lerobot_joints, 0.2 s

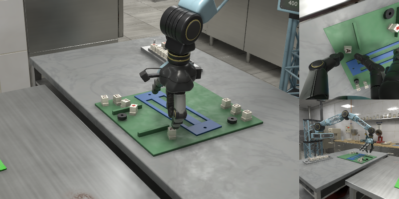R joints -8 66 -16 61 11 59 123, 910 -23 78, -7 -10 -99, -61 -78 12, 30, tips 0 -27 176, 30 124 157, 0 25 178, -30 124 157. Torso joints 653. Camera 1883 733 702, -68 -60 -42, -66 75 2
{"j1.pos": -8.0, "j2.pos": 65.9, "j3.pos": -16.1, "j4.pos": 60.7, "j5.pos": 10.7, "j6.pos": 59.2, "j7.pos": 122.6, "grip.pos": 19, "thumb_x.pos": 0.0, "thumb_y.pos": -27.5, "thumb_z.pos": 175.6, "index_x.pos": 30.3, "index_y.pos": 124.5, "index_z.pos": 156.6, "middle_x.pos": 0.0, "middle_y.pos": 25.4, "middle_z.pos": 177.9, "ring_x.pos": -30.3, "ring_y.pos": 124.5, "ring_z.pos": 157.1, "t1.pos": 653.2}

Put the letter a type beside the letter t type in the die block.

{"j1.pos": -7.7, "j2.pos": 66.9, "j3.pos": -16.0, "j4.pos": 60.2, "j5.pos": 10.9, "j6.pos": 58.6, "j7.pos": 122.5, "grip.pos": 19, "thumb_x.pos": 0.0, "thumb_y.pos": -27.7, "thumb_z.pos": 175.7, "index_x.pos": 30.3, "index_y.pos": 124.0, "index_z.pos": 157.3, "middle_x.pos": 0.0, "middle_y.pos": 25.0, "middle_z.pos": 177.9, "ring_x.pos": -30.3, "ring_y.pos": 124.7, "ring_z.pos": 156.8, "t1.pos": 653.2}
